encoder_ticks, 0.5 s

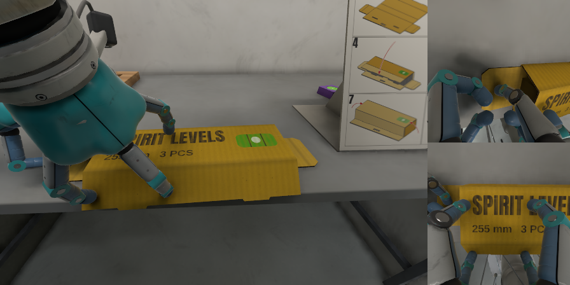R joints 100 15 -92 113 -109 88 92, 341 8 45, 39 -12 -91, -81 -51 -28, 105, tips 0 -59 123, 59 0 123, 0 60 123, -60 0 123. L joints 70 45 -72 104 -91 68 13, 417 84 15, -8 -34 -94, 56 -79 24, 7, tips 0 1 123, 19 0 91, 0 -20 91, -19 0 91. Torso joints 379. Base. Head -21 36. Camera 157 -31 185, 75 -29 -59, -36 -93 0
3183,2215,1004,3335,806,3046,3094,105,0,-59,123,59,0,123,0,60,123,-60,0,123,2849,2560,1231,3232,1014,2819,2197,7,0,1,123,19,0,91,0,-20,91,-19,0,91,379,0,0,2048,1808,2463

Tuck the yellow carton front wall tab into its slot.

3180,2231,994,3322,795,3038,3069,102,0,-59,123,59,0,123,0,57,124,-56,0,124,2844,2554,1224,3223,1010,2817,2193,14,0,8,127,19,0,91,0,-20,91,-20,0,91,378,0,0,2048,1808,2463
